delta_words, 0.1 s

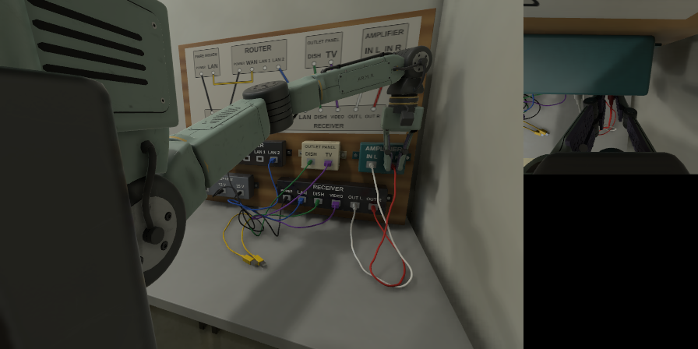R 356 136 627, 2 100 8, 94 1 -34, 16. Base. Camera 1130, 0 25 97, 100 2 0

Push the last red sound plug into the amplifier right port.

R near 1 tipaway 0 open 5 B500500500
